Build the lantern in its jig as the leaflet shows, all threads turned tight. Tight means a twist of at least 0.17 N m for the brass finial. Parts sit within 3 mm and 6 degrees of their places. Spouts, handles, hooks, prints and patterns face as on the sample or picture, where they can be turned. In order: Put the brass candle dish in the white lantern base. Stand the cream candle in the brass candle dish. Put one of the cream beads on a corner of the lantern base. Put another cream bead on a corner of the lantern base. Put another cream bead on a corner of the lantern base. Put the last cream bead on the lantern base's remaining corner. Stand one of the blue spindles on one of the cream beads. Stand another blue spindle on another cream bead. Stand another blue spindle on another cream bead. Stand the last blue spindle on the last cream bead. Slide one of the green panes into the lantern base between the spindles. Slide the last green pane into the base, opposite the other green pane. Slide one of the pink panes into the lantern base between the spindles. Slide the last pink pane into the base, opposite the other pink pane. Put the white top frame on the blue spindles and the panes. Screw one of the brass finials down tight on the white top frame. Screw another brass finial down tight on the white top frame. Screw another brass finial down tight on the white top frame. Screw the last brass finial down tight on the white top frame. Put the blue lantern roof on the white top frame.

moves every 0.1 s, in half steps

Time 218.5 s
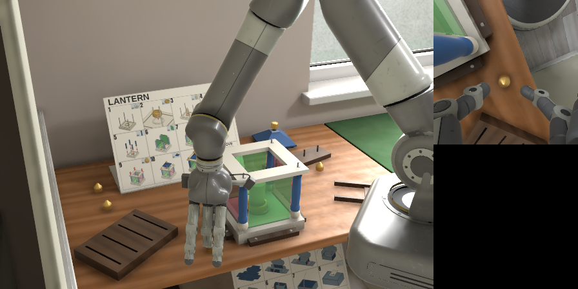C526 R494683508500600500488500401051t500461676i530623659m500536678r470624657e545530494

hold
hold
hold
R502508502t500506500m500495500
R502516502t500512500m500489500
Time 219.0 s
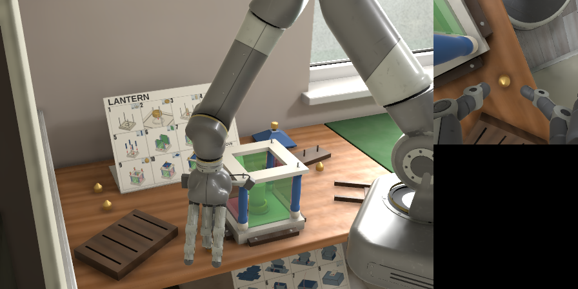C526 R494683509500600500488500401051t500461676i530623659m500536678r470624657e545531494

R500528502m500489500
R500536502t500512500m500489500
R502532502t500505500m500497500
R502522502t500503499i500500499m500495499r500498502
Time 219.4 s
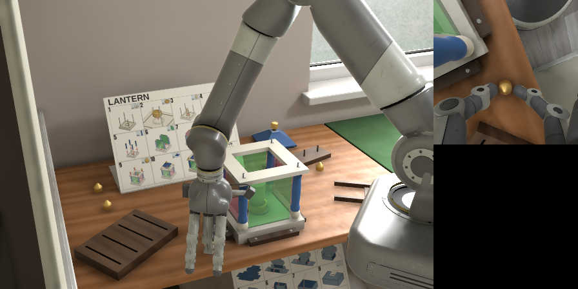C526 R495690509500600500488500401025t500475676i530623659m500523678r470624657e541535496

R500510500t500503500i500502498m500497500r500501500
Rt500504500i500502498m500496500
Rm500497501
Rt500501499m500497499r500499501
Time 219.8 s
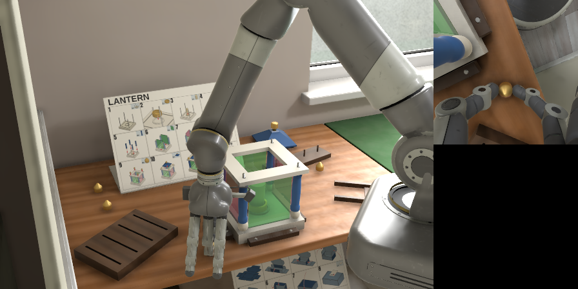C526 R495691509500600500488500401021t500477676i530621660m500521678r470624658e540535497

Rt500504498i500500499m500492497r500497502
Rt500508497i500496503m500487494r500493506
Ri500493506m500487495r500492507
Rt500509497i500494505r500492506
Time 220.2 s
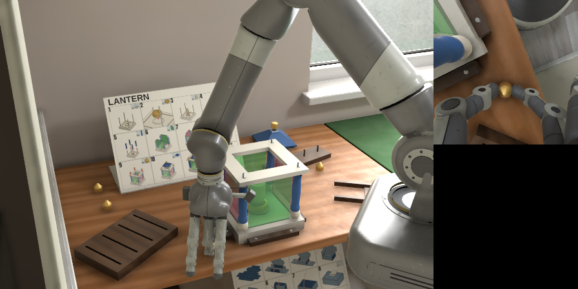C526 R495691509500600500488500401019t500477675i530614666m500519677r470618663e540535497

Ri500495503r500492506
Ri500496503r500493505
Ri500497502r500497502
hold
